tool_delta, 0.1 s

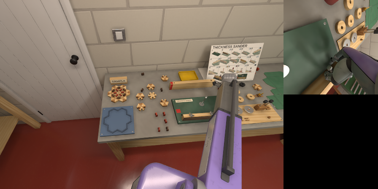R 545 785 462, -38 72 -58, 86 51 7, 11, tips 15 27 122, 16 70 123, 7 34 78, -8 29 71, -17 30 62. Base. Camera 831, 0 80 60, 100 0 0

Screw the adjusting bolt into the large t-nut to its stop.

R500501498513500492505t501497500i500503500m500501503r500501504l499502508 B500500500
